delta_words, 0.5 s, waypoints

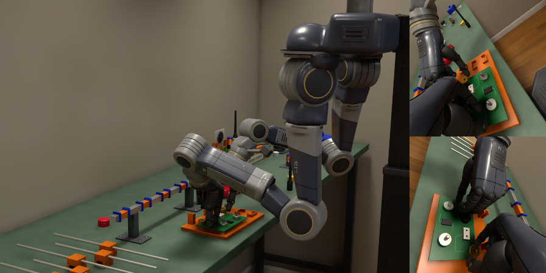R 51 496 1524, 0 100 0, -86 0 -51, 12, tips 16 27 124, 15 64 125, 7 44 70, -10 42 62, -21 40 56. L 25 497 1424, 0 100 1, -37 1 -93, 6, tips 15 -31 124, 16 -59 126, 6 -44 74, -10 -40 66, -21 -39 60. Base. Camera 533, 0 19 98, 100 -1 0

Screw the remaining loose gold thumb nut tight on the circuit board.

R left 1 tipaway 0 close 11t486509500i514491499m500500499r500500500l500500500 L down 14 near 3 tipnear 1 open 7t500503501i499493501m500500500r500500500l500500499 B500500500
